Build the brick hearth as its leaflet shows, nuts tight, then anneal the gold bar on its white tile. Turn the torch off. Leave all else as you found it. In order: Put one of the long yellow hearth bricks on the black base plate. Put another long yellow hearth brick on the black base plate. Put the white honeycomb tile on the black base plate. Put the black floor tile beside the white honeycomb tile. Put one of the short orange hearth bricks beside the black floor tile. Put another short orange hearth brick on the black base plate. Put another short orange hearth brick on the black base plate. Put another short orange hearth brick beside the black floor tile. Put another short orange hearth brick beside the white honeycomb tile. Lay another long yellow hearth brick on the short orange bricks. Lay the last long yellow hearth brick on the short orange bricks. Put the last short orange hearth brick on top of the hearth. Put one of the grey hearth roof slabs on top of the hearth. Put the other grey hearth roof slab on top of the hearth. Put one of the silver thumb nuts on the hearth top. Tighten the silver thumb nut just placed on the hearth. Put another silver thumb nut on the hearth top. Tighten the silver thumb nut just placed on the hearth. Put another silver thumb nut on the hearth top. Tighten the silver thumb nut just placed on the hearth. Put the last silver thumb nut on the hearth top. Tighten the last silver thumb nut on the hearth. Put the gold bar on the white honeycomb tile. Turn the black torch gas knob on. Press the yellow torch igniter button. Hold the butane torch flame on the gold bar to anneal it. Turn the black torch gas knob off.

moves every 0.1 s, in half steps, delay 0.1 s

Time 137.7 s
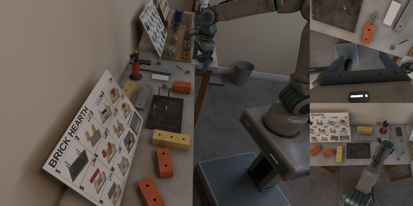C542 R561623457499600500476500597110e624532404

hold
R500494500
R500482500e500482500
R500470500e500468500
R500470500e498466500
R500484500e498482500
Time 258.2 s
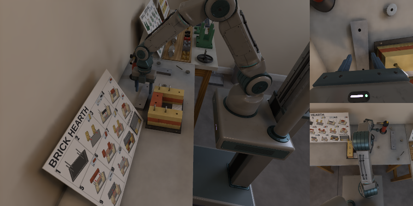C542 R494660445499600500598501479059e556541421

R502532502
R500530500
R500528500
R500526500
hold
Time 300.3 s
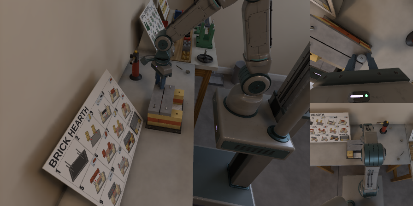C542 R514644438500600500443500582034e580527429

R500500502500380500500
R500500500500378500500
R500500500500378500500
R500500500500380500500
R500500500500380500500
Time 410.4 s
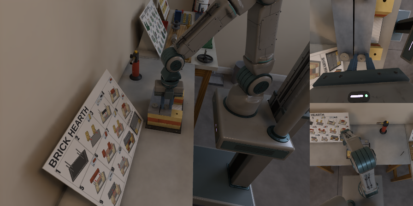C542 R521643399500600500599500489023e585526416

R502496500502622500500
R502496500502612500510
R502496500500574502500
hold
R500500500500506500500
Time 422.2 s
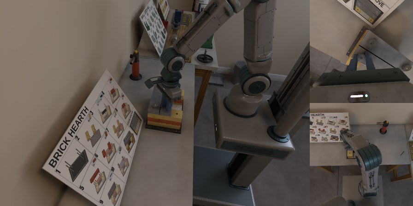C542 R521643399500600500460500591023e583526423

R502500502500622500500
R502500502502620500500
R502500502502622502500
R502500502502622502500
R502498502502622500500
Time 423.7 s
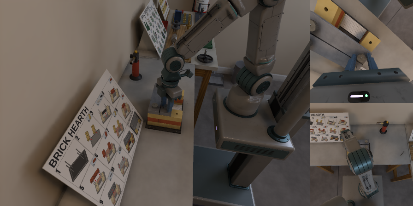C542 R521643399500600500550500413033e585526413

R500500500500492500500
R500500500500452500500
R500500500500410500500
R500500502500384500500
R500500502500380500500
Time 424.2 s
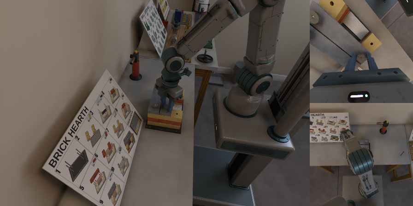C542 R521643399500600500572500430033e585526414

R500500500500380500500
R500500500500380500500
R500500500500378498500
R500500500500378498500
R500500500500380498500
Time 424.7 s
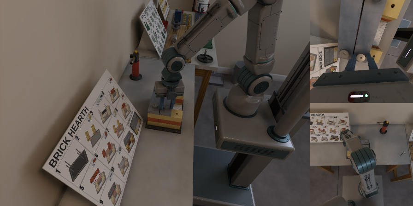C542 R521643399500600500599500517033e585526417

R500500500500380498500
R500500500500380498500
R500500500498380498500
R500500502498378500500
R500500502500378500500
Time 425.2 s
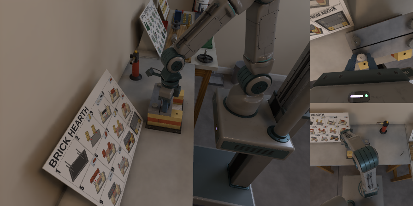C542 R521643399500600500525500597033e584526420

R500500500500380500500e493502519
R500500500500380498500
R500500502500380498500
R500500500500380498500
R500500498500380500500
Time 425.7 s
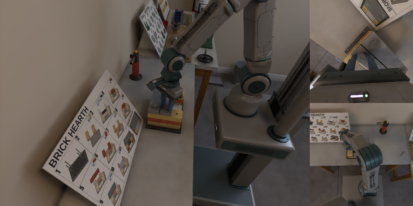C542 R521643399500600500429500570033e582526424

R500500500500378500500
R500500500500378498500
R500500500500380498500
R500502500498380498500
R502500502498380498500
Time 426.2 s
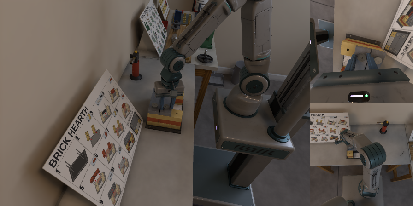C542 R521643399500600500404501473033e581527428

R500500502500380500500
R498500500500388500500e489508530
R500500500500426500500
R500500500500468500500
hold
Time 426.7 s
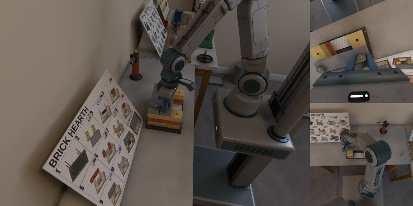C542 R521643399500600500464500407033e579529435

R500500498500500500483
R500502502
R500502502
hold
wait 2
R500502502500548500500
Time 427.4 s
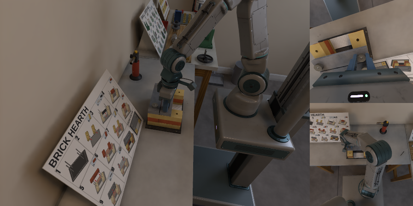C542 R521643399500600500467500406025e579529435

R500502502500594500500
R500502502500620500500
R500502502500622500500
R500500502500622500500
R503500504502622502500
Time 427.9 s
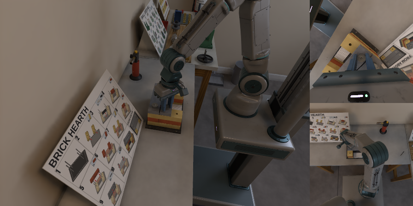C542 R521643399500600500413500450025e580528430

R503500504502622502500
R503500504502624500500
R503500504500624500500
R503500504500622500500
R505500503502622500500
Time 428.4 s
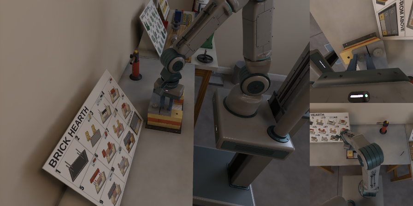C542 R520644399500600500413500550025e582527425

R505500503502622500500
R504500501502624500500
R504500501500622500500
R504498501500622500500
R504498501500622500500
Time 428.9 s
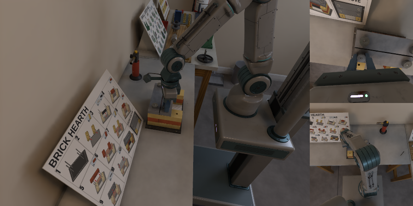C542 R520644399500600500500500600025e583526421

R504498501500624500500
R504498501500622500500
R504498499500622500500
R504498499500622500500
R504498499500624500500
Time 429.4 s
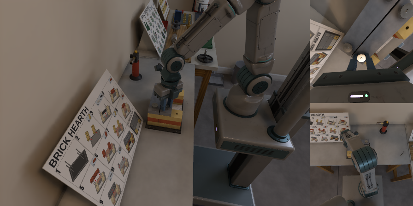C542 R520644399500600500586500550025e584526418

R504498499500622500500
R502498500502622500500
R502498500502622500500
R502498500500622500500
R502498500500614502510
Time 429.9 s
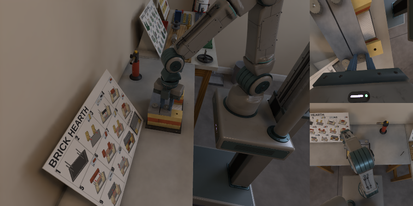C542 R521644399501600500587500450025e585526414

R502498500500576502509
hold
hold
R500500500500492500500
R500500500500454500500
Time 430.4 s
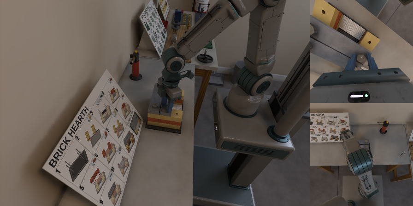C542 R521644399500600500548500412034e586526413

R500500500500410498500
R498500500500384498500
R500500500500380500500
R500500500500380500500
R502500500500380500500
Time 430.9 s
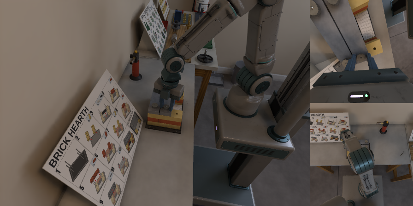C542 R521644399500600500594500465034e585526415

R500500500500378498500
R500500500500378498500
R500500500500380498500
R500500500498380498500
R500500502498380498500
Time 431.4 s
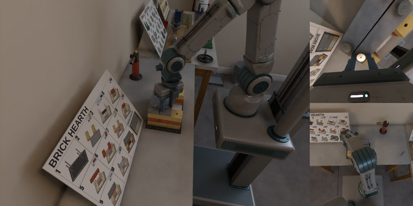C542 R521644399500600500583500556034e584526418

R500500502500380500500
R500500500500380500500
R500500500500378500500
R500500500500378498500
R500500500500380498500
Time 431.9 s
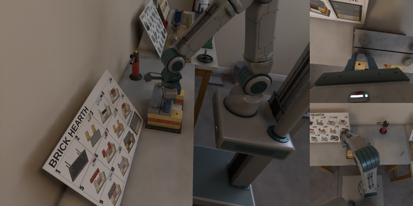C542 R521644399500600500483500599034e583526421

R500500500500380498500e494502521
R500500502500380500500
R500500502500380500500
R500500500500380498500
R500500500500380498500
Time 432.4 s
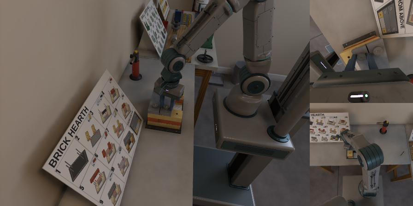C542 R521644399500600500411500545034e582527425

R500500500498380498500
R500500500498378500500
R500500500500378500500
R500500500500380500500
R500500500500380498500e486508535
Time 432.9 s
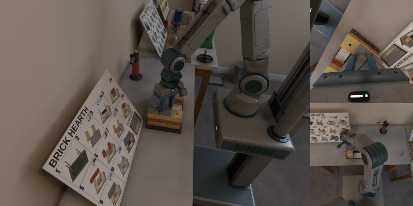C542 R521644399500600500423500436034e580528430

R500500502500380498500
R498500502500388498500
R500500500500426500500
R500500498500468500500
hold
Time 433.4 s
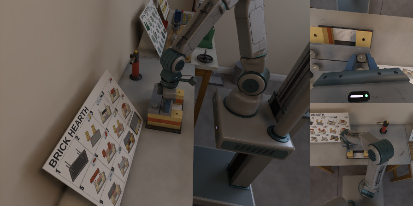C542 R521643399500600500505500400034e578530438

R500500500500500500482
R500502500
R500502502500502500500
hold
hold
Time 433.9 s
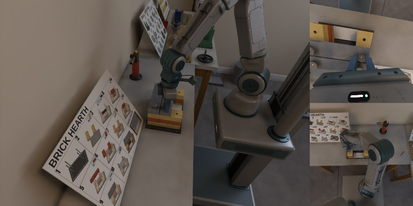C542 R521643399500600500508500400023e577530438

R500502502500500500490
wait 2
R500502502500548500500
R500502502500594500500
R500502502500620502500
R500502502500620502500
R500502502500622502500
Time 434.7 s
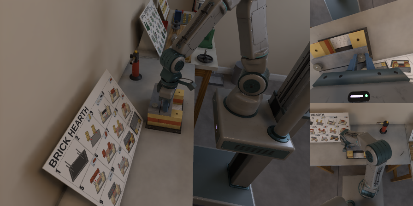C542 R521644399500600500459500409023e579528434

R502500502502622500500
R502500502502622500500
R502500502502622502500
R503500504502622502500
R503500504502622500500
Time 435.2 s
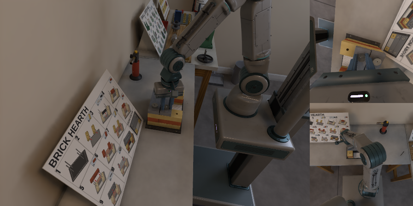C542 R521644399500600500401500490023e581527428

R503500504500622500500
R503500504500622500500
R502500502502622500500
R504500501502622500500
R504500501502622500500
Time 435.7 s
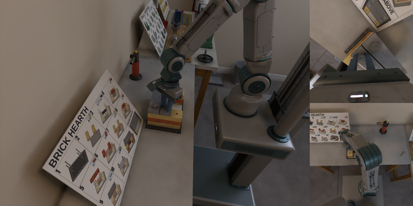C542 R520644399500600500441500581023e582527423

R504500501502622500500
R504500501502622500500
R504498501502620500500
R504498501502608500500
R504498501502590500500
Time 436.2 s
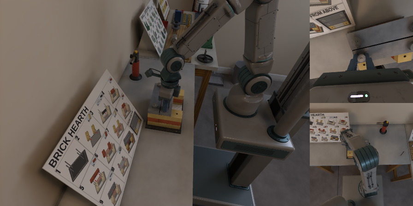C542 R520644399500600499540501591023e583526420

R504498501502556500500
hold
hold
hold
R504498499502534500500
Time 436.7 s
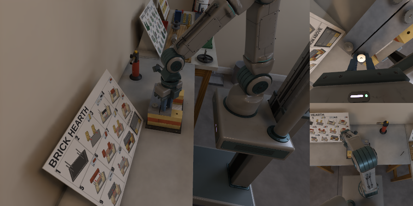C542 R520644399500600500575500567023e584526418

R504498499502566500500
R504498499502586500500
R504498499500586500500
R504498499500588500500
R504498499500588500500
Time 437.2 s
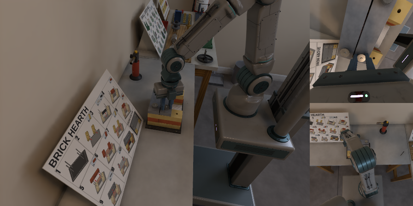C542 R521644399500600500596500529023e584526417

R502498500500588500500
R502498500500582500500
R502498500500554500500
R502498500500524500500
hold
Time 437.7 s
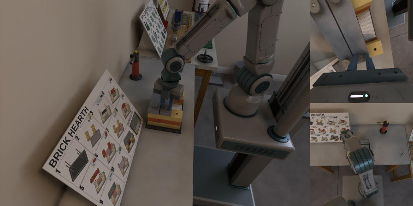C542 R521644399500600500590500457023e585526415

hold
R500500500500500500500
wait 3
R500500500500500500513
hold
hold
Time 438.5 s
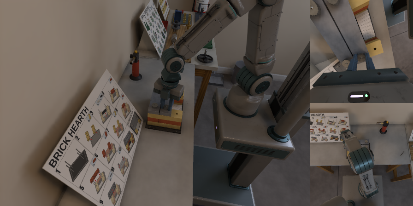C542 R521644399500600500590500456029e585526414

hold
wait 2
R502480502500502500500
R503458508500504500500
R509436529
R516434556500498500497
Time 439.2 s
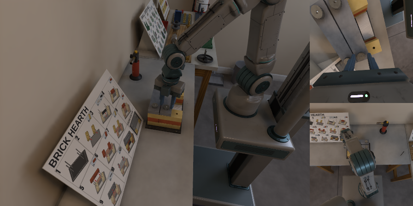C542 R521639400500600500589500454036e587525415

R521458584500480500500
R527490603500464498500
R529516613500460498500
R529524615500466500500
R531528614500468500500
